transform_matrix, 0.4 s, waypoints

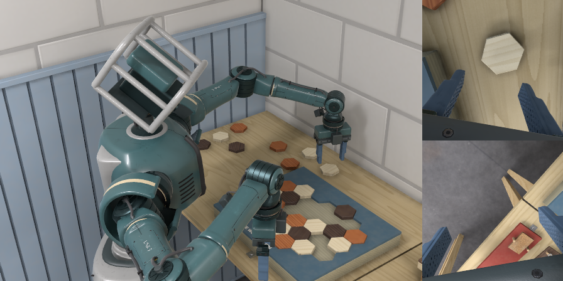R 331 -252 264, 0 0 -100, 0 100 0, 110. L 518 469 72, -1 0 -100, 95 31 0, 68. Base. Camera 373 -1259 1153, -13 85 -51, 99 12 -4
right matrix: -1.000 0.000 0.001 0.331 0.000 1.000 0.001 -0.252 -0.001 0.001 -1.000 0.264; gripper: 0.110
left matrix: -0.308 0.951 -0.007 0.518 0.951 0.308 0.005 0.469 0.006 -0.005 -1.000 0.072; gripper: 0.068
base: 0.000 0.000 0.000

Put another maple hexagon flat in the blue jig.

right matrix: -1.000 0.000 0.000 0.330 0.000 1.000 0.001 -0.252 0.000 0.001 -1.000 0.264
left matrix: -0.276 0.961 -0.006 0.519 0.961 0.276 0.014 0.496 0.015 -0.002 -1.000 0.046
